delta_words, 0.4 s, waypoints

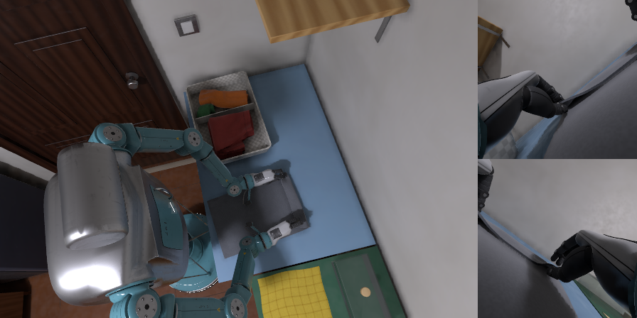R 146 1212 195, 69 64 35, 61 -77 20, 14, tips 15 33 124, 21 61 125, 4 62 125. L 98 1219 398, 72 64 25, -61 77 -20, 0, tips 18 -39 125, 22 -53 126, 4 -47 124. Base. Camera 2044, -7 93 37, 100 7 0

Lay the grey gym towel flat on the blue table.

R left 9 up 7 near 3 open 1t500499500i500500500m500501500 L right 0t501470487i497522490m500505497 B500500500
